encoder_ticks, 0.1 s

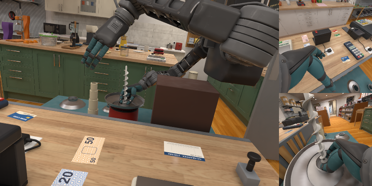R joints 25 37 -60 116 2 -53 104, 491 -9 136, 19 65 -74, 96 -27 1, 13, tips 15 26 124, 15 64 126, 6 45 62, -10 44 56. L joints 102 70 -86 114 -110 90 -45, 561 343 435, 46 -40 -80, -20 -92 34, 96, tips 15 12 123, 21 -106 124, 4 -106 125, -13 -107 122. Torso joints 374. Base. Camera 370 945 523, 4 -95 -32, -99 -8 12
2335,2467,1362,3364,2073,1446,3235,13,15,26,124,15,64,126,6,45,62,-10,44,56,3208,2849,1071,3345,791,3078,1536,96,15,12,123,21,-106,124,4,-106,125,-13,-107,122,374,0,0,2048

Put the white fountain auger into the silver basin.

2335,2472,1364,3369,2077,1445,3234,14,15,25,124,15,64,125,6,45,63,-10,44,56,3208,2849,1071,3345,791,3078,1536,96,15,12,123,21,-106,124,4,-106,125,-13,-107,122,374,0,0,2048
